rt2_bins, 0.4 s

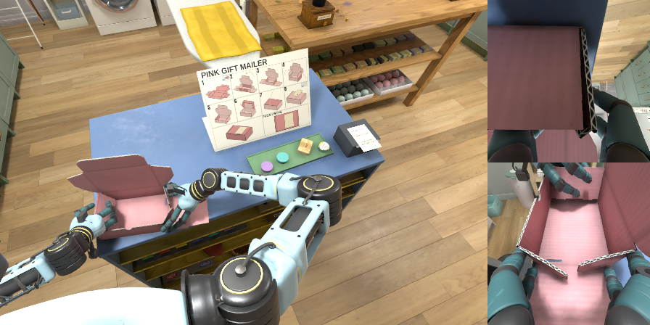R 425 -86 828, 6 75 -66, 100 -8 0, 112, tips 19 -67 131, 19 84 120, -19 63 132, -19 -58 134. L 469 115 849, 79 -9 -61, 11 99 0, 35, tips 19 24 131, 19 -28 131, -19 -24 131, -19 24 131. Base. Camera 26 -212 1627, 53 -17 -83, -27 -96 2

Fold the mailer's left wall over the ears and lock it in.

0 128 128 128 128 128 128 0 128 128 128 128 128 128 128 127 128 128 129 129 131 128 136 127 119 128 180 128 128 128 128 129 128 128 128 128 128 128 128 128 128 128
